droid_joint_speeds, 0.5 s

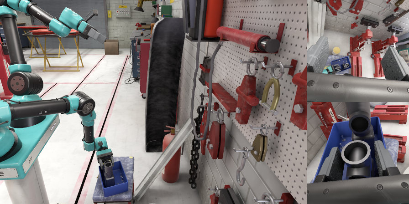R joints -44 111 78 -65 93 2, 434 103 517, 33 -92 -21, -94 -34 0, 55. L joints -11 -18 142 -88 3 -93, 435 223 1251, 81 -29 -50, -17 -94 29, 94. Camera 610 -940 1387, 9 91 -40, 100 -9 1

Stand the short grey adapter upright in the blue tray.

[-0.13, -0.31, 0.33, 0.13, -0.02, 0.00, 0.41, 0.00, 0.00, 0.00, 0.00, 0.00, 0.00, 0.00]
